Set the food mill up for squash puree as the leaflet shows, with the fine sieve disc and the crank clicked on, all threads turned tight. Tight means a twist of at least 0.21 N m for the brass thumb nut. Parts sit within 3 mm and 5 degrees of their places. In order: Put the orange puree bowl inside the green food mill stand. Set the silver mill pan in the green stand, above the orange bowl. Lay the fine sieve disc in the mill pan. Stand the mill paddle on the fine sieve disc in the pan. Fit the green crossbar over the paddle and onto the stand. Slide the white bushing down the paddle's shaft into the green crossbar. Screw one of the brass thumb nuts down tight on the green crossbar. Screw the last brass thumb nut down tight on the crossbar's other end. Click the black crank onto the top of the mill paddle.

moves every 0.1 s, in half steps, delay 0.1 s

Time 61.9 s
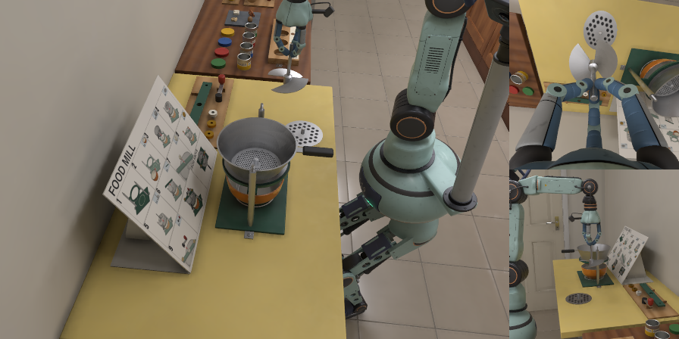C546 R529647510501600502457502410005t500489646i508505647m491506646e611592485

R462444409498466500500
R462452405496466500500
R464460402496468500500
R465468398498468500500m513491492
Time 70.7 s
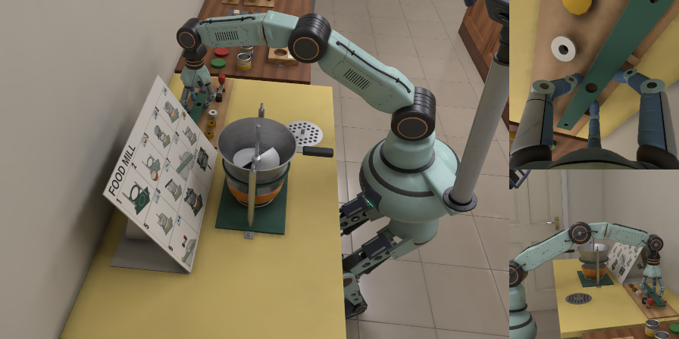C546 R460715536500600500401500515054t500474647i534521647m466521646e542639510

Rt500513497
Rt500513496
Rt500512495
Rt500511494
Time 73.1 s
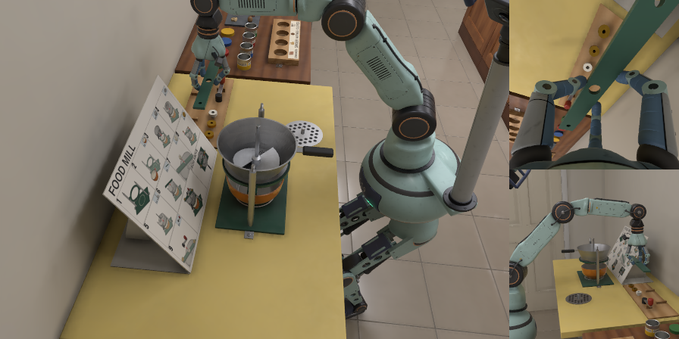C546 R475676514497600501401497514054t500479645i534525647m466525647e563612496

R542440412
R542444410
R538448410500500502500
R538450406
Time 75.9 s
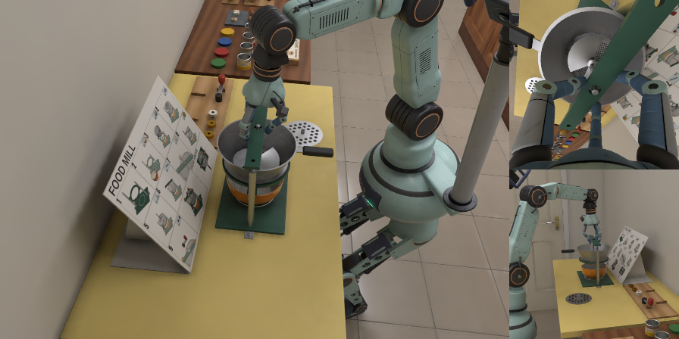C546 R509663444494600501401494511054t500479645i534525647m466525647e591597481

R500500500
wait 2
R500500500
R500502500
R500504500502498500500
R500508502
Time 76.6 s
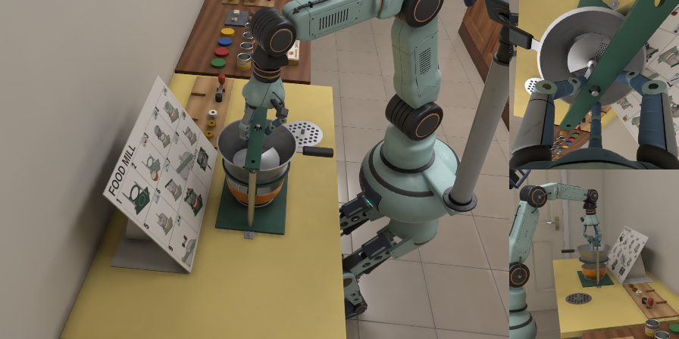C546 R509664444494600501401494511054t500479645i534525647m466525647e591597481

R502510500
R502508500
R500508500
R500510500
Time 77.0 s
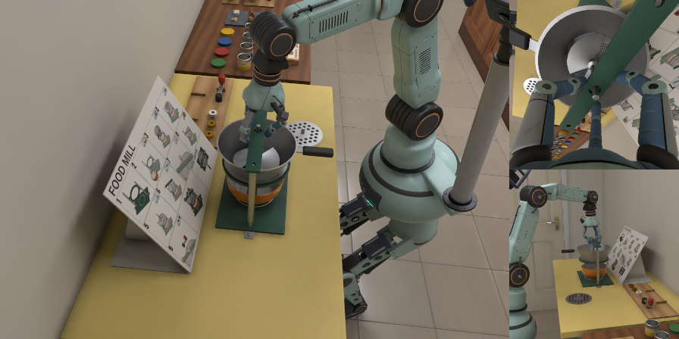C546 R509666444494600501401494510054t500479645i534525647m466525647e591597481

R500510500
R500508500
R500510502
R500510500
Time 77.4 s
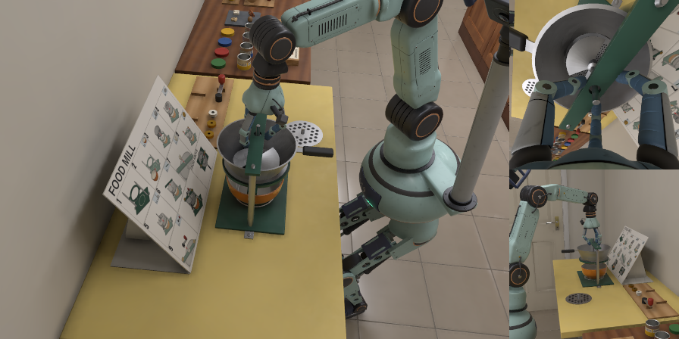C546 R509668444494600501401494510054t500479645i534525647m466525647e591597481

R500506500
R500502500
hold
hold
R500502500t500499501i500497500m500497500
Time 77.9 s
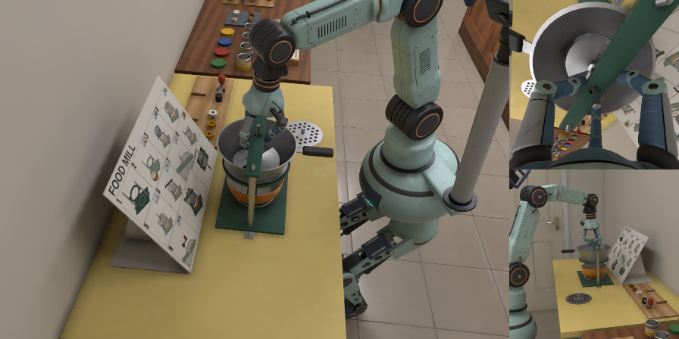C546 R509670444494600501401494510054t500479645i534525647m466525647e591597481

Rt500501500i500500501m501500500
Rt500498500i502501500m498501500
Rt500497499i504502500m496502500
Rt500485500i508503499m491503500
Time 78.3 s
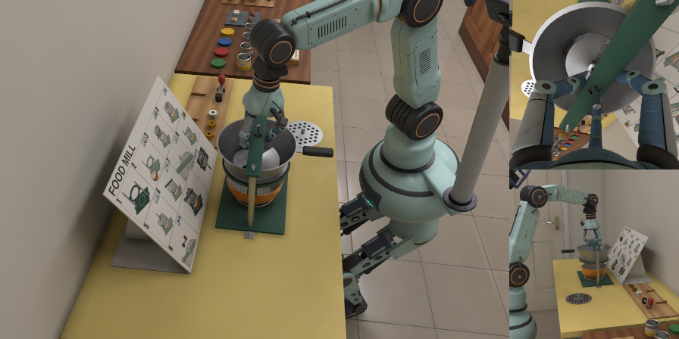C546 R509670444494600501401494510058t500476645i536526647m465526647e591597481

Rt500481501i508501500m491501500
Rt500486501i503498500m496498500
Ri497495500m502496500
Ri494495499m506495500
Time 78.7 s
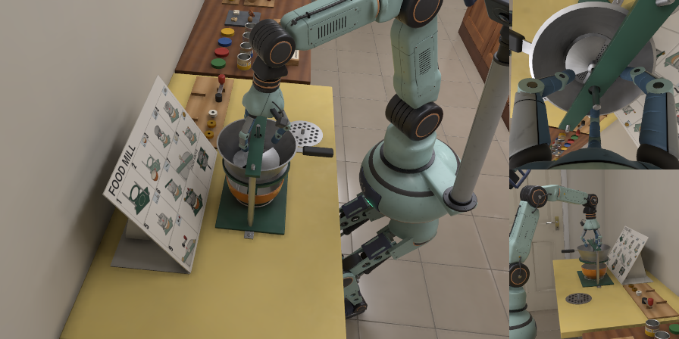C546 R509670444494600501401494510076t500459646i541525647m458526647e591597481

R498500500m506495500
R496500500i496496500
R494498501i497496500m503497500
R494498501m503497500
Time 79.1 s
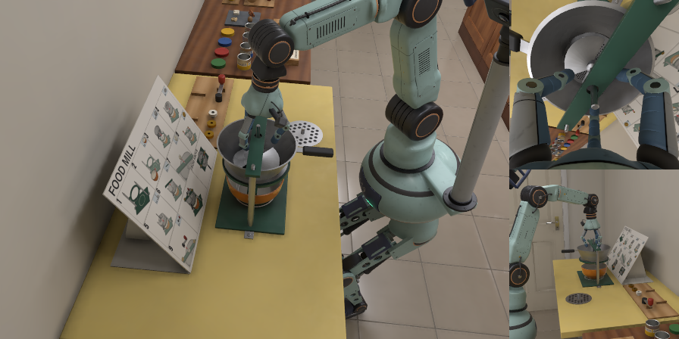C546 R508670444494600501401494510068t500459646i536521647m463522647e590597480

R494500501m501499500
R494496499i500501500
R496490500i501501500
R498480500
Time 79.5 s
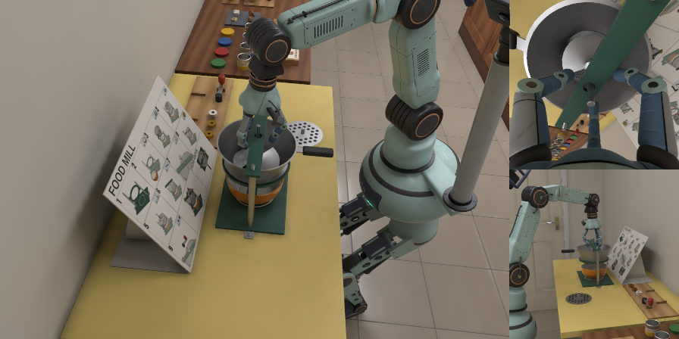C546 R507669444494600501401494510066t500459646i536520647m464520647e589598480

R500472502
R500476500
R500488500
hold
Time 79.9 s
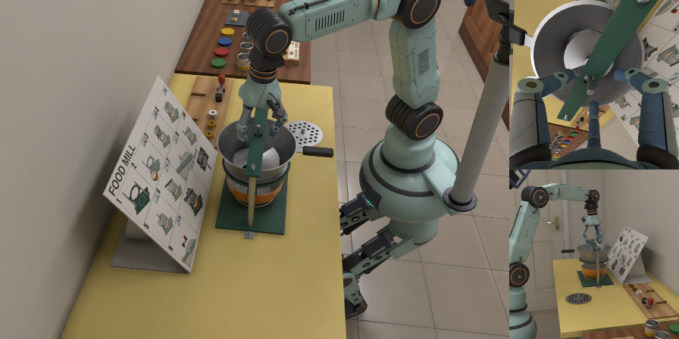C546 R506664444494600501401494510067t500459646i536521647m464520647e590598480

hold
R500476502t500511500i490494500m510495500
R497454510500496500500t500508499i490494498m510494498
R481454544500478500500t500503500i497498500m504498500
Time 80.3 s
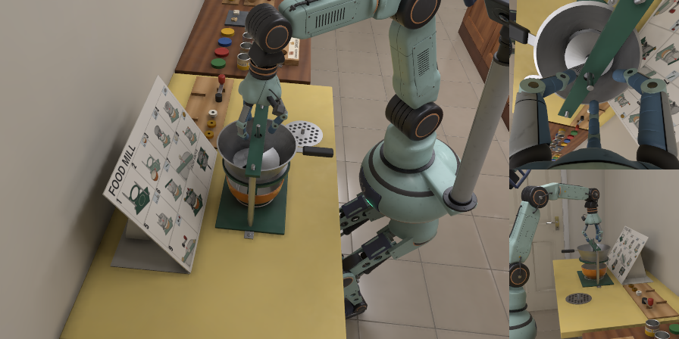C546 R506659445494600501401494509052t500466646i530517646m471517647e590598480

R465472581502460498500t500504500i496498500m503498500
R456502604502454496500t500512497i486492496m514492495
R456532608502458496500t500503500i497498500m502499500
R456550608502460498500t500508498i490494496m511494496
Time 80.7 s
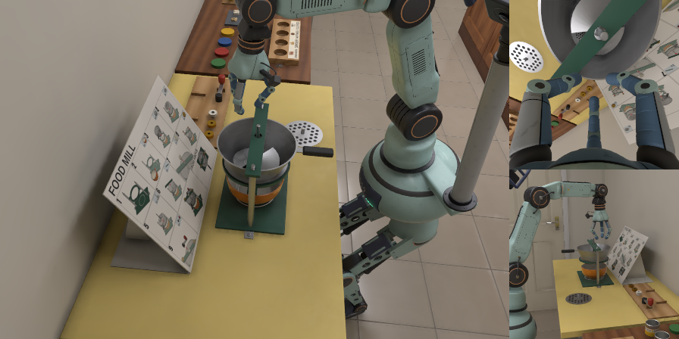C546 R498659466496600500402496478033t500474645i521512644m480512644e586599483

R456558604502460498500t500496502i505503502m495503502
R459564600504462498500m495503502
R459572598504462498500
R462574594502460498500
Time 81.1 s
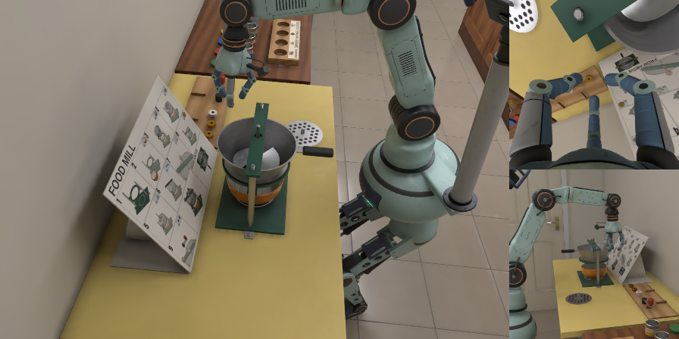C546 R489673488497600500413498451042t500470647i525514646m475514646e578602488

R462576590502456498500
R462578588502454500500
R464580589502452500500
R464578591502446498500
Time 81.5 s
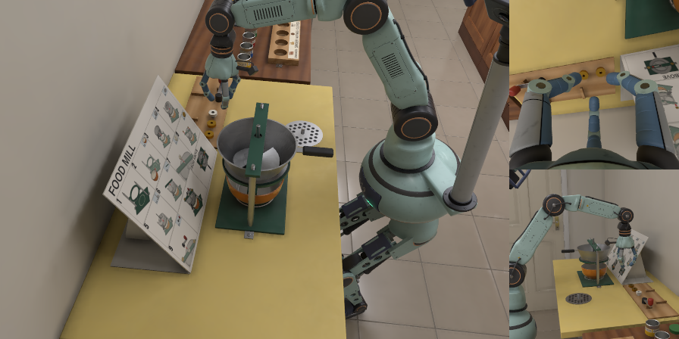C546 R481690508498600499435499424044t500470647i526515646m474515647e566609494

R464572589500446498500
R470558573500462498500
R478540554502478500500
R489518527
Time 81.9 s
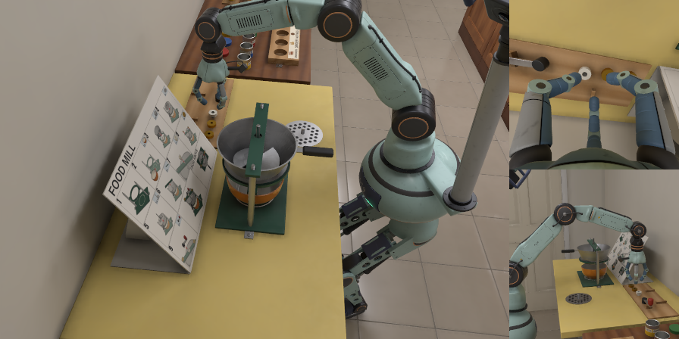C546 R475703525500600499460499408044t500470647i526515646m474515647e556619502

hold
R500500500
R500500500500500500500
hold
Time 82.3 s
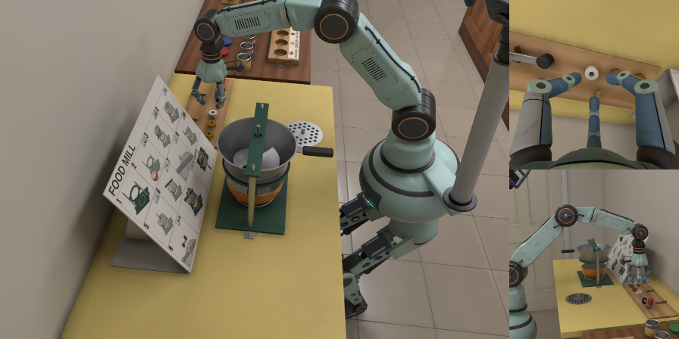C546 R474703526500600499461499408044t500470647i526515646m474515647e556619502

R500504500
R500526502500498500500
R497548506502498498500
R495556506
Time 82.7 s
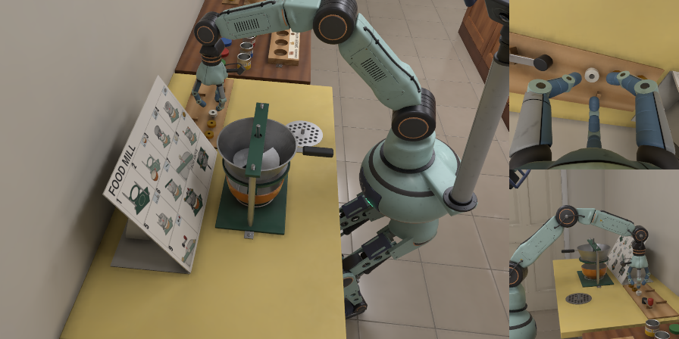C546 R474708526500600500461500408044t500470647i526515646m474515647e554621503

R498550502
R500530500
hold
hold
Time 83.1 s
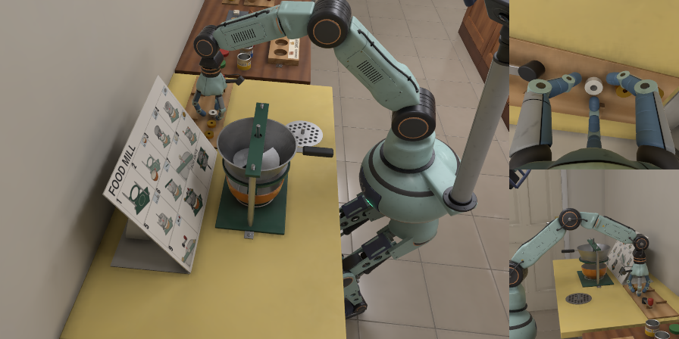C546 R474715527501600500461501408044t500470647i526515646m474515647e552623503

hold
Rt500505500i496498500m504497500
hold
Rt500505500m504497500
Rt500505500i496498500m505498500
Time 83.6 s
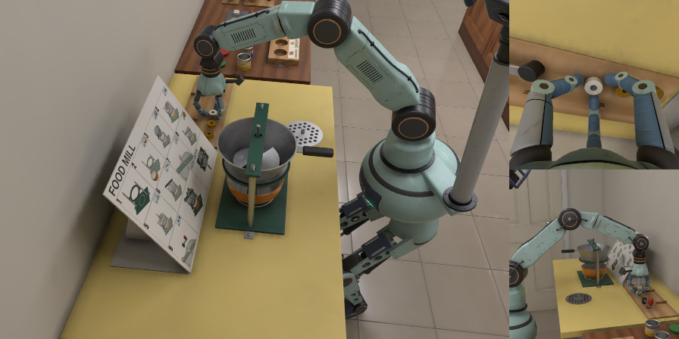C546 R474715527501600500461501408035t500475647i522513646m478513647e552623503

Rt500505500i496498500m505498500
Rt500505500m505498500
Rt500505500i496498500m505497500
Rt500505500i496498500m504497500
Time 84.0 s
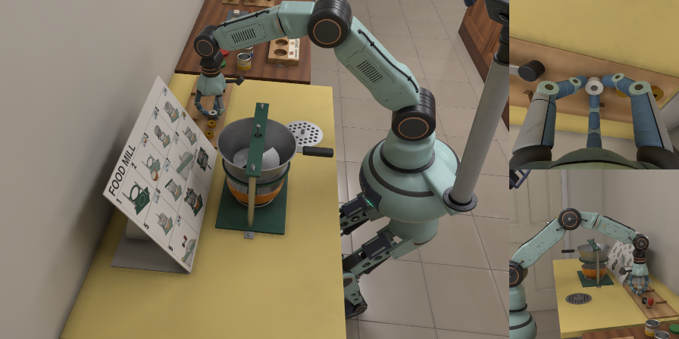C546 R474715527500600500461501408025t500480647i519511646m483511647e552623503

Rt500501500i500499500m501499500
Rt500505497i494496497m507495496
Rt500510495i488493494m513492493
Rt500514493i484491491m517490490
R500494500t500513494
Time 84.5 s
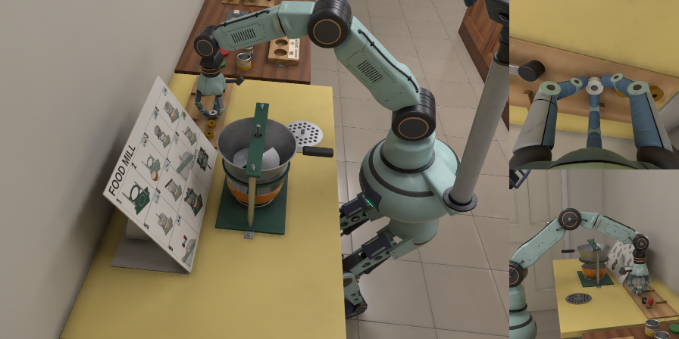C546 R474715527500600500461501408022t500482646i517510646m484510647e552623503

R502484500i485492492
R502476500
R500472500
R498478500
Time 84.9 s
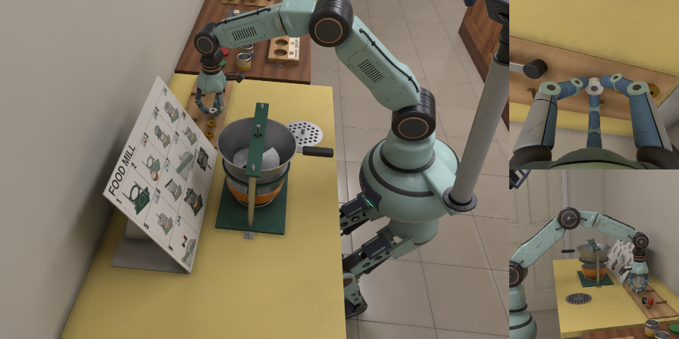C546 R474711527500600500461501408021t500482646i517509646m484510647e554621503

R500490500
hold
hold
R506488485500498500500
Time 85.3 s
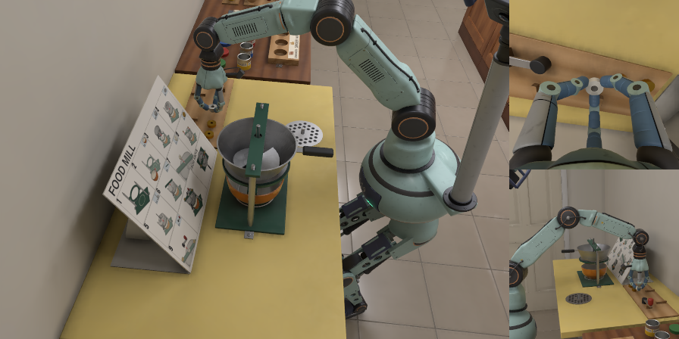C546 R474709527500600500461501408021t500482646i517509646m484510646e554621503

R514474467500496500500
R524456446500490500500i485494493m516490491
R532442431500484500500
R534432425500482500500
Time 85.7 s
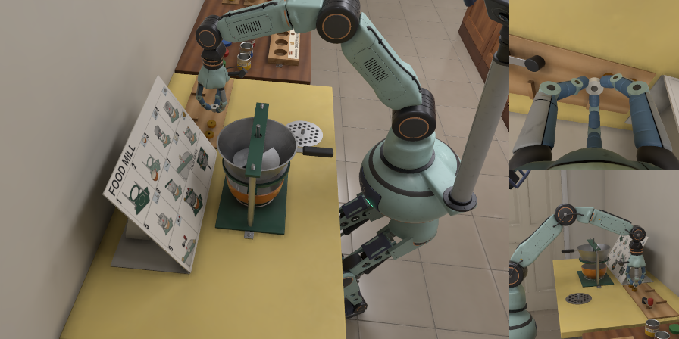C546 R478702518500600501467501406021t500482646i517510646m484510647e561614497

R534428425498480500500
R532426425498478500500
R532424427500480498500
R532422429500480498500
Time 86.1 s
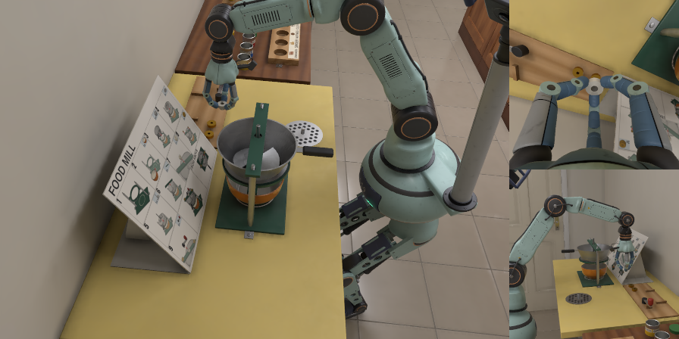C546 R485686501499600500482500402021t500482646i516510646m484509647e571606491

R530420427498480500500
R532422429498480500500
R532422429500480498500
R532424425500480498500
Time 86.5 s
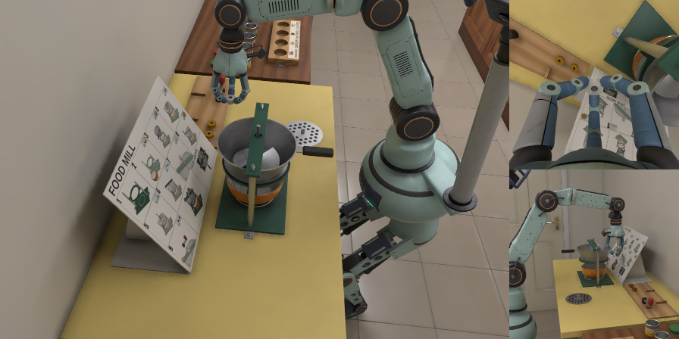C546 R492669485499600500497500400021t500482646i516510646m484509647e580601486

R533428423498478500500
R535434421498478500500
R537440418500478498500
R538448410500476498500
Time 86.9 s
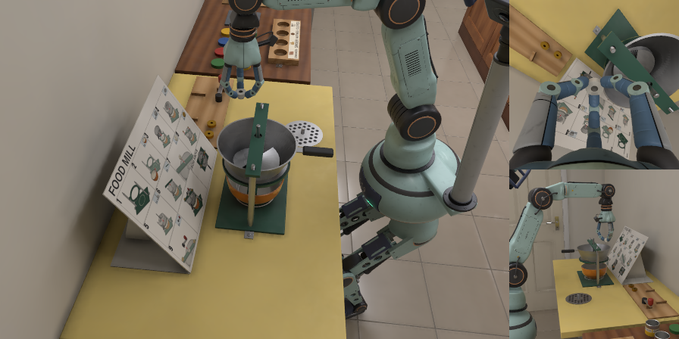C546 R499653468499600501513501401021t500482646i516510646m484509647e585599483

R538464408498472500500
R538492412498470500500
R535518421498470500500
R519530452498480500500
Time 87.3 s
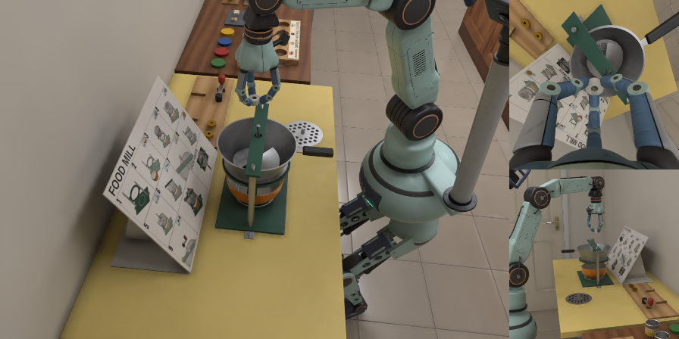C546 R507648448499600501534501406021t500482646i516510646m484509647e588598480

R506526485
R500516500
hold
hold
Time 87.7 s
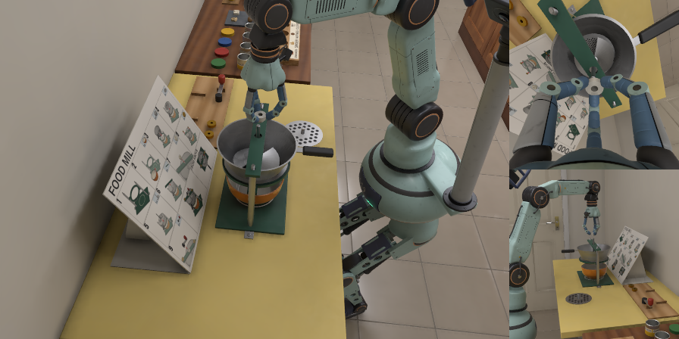C546 R509653444499600500539500408021t500482646i516510646m484509647e589598480

R500500500
hold
R498504500
R496508500500500498500
R496510500i486493493m517490490
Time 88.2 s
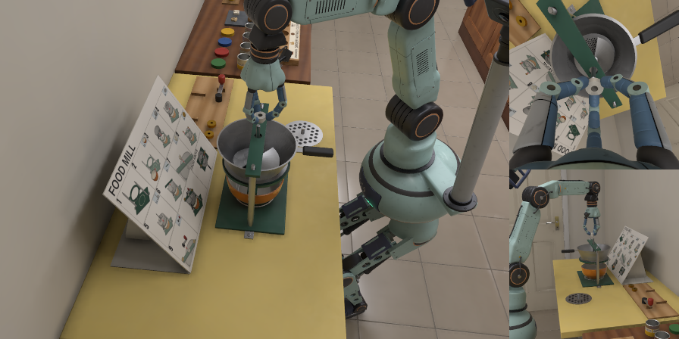C546 R509654444500600500539500408021t500482646i516510646m484509647e588598480

R496510500
R498510500502500500500
R498512500
R498512500
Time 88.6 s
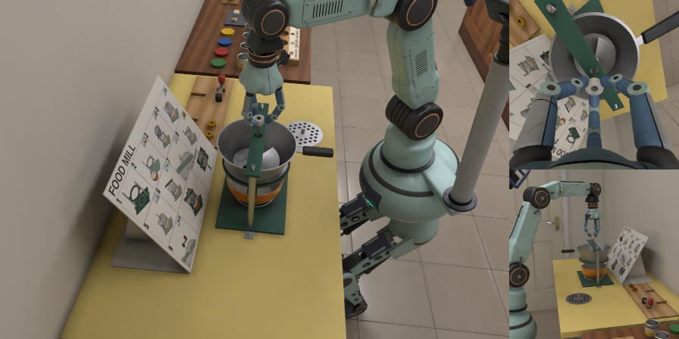C546 R508656444500600501539501408021t500482646i516510646m484509646e587599479

R500510500
R500510500
R500510500
R500508500
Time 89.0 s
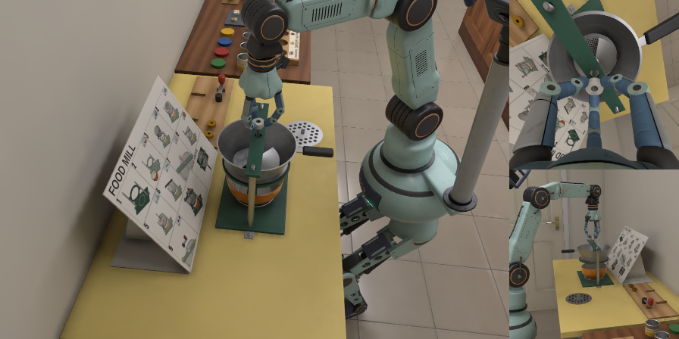C546 R508658444500600501539501408021t500482646i516510646m484509646e587599479

R500508500
R500510500
R502510502
R502510502
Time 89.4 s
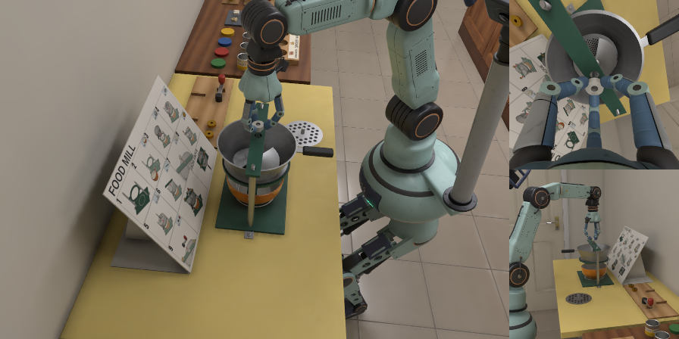C546 R508660444500600501539501408021t500482646i516510646m484509646e588598479

R500510500
R500510500
R500510500
R500508502
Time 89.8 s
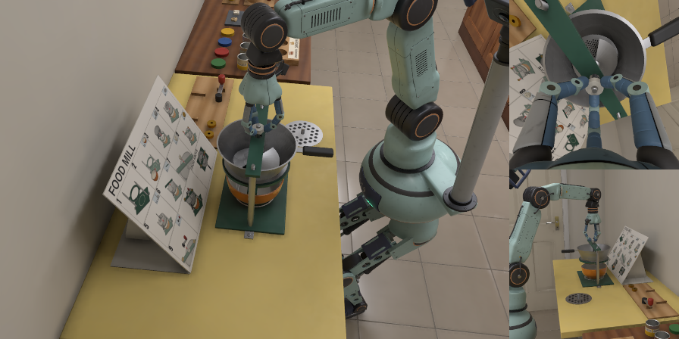C546 R508663444500600501539501408021t500482646i516510646m484509646e588598480

R500508502
R500510500
R500510500
R500510500
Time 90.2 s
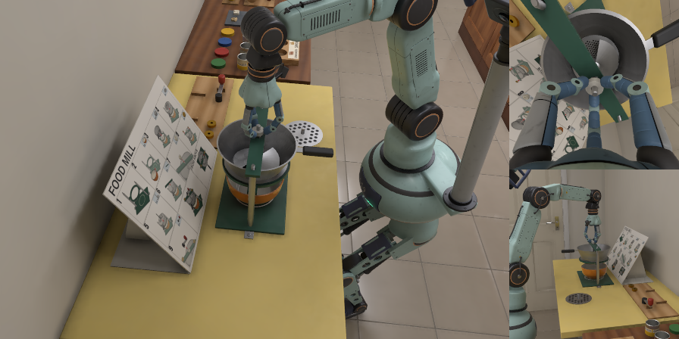C546 R508665445500600501539501408021t500482646i516510646m484509646e588598480

R500510500
R500508500t499512495m518491490
R500506500
hold
